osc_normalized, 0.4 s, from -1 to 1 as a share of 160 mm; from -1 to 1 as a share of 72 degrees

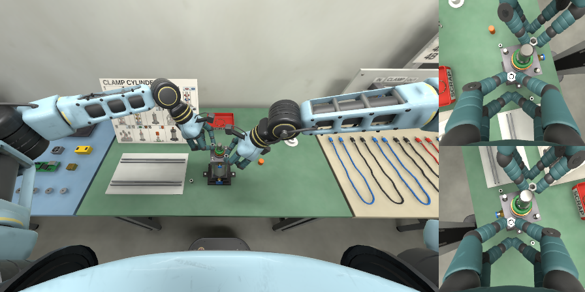R 386 -43 189, 10 44 -89, 97 -23 0, 7, tips 19 -13 130, 19 11 130, -19 6 129, -19 -5 129. L 440 42 188, -11 -44 -89, -97 23 0, 7, tips 19 11 130, 19 -12 130, -19 -5 128, -19 5 128. Base. Head 0 54. Camera 127 0 620, 58 0 -81, 0 -100 0

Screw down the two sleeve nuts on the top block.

[-0.072, 0.048, 0.000, -0.002, 0.005, -0.570, 1.00, 0.000, 0.006, -0.006, 0.000, -0.017, -0.008, 0.000, -0.014, -0.007, 0.000, 0.010, -0.006, 0.073, -0.050, -0.001, 0.004, 0.001, -0.579, 1.00, 0.000, 0.000, 0.000, 0.000, 0.000, 0.000, 0.000, 0.000, 0.000, 0.000, 0.000, 0.000, 0.000, 0.000, 0.000, 0.000, 0.000]
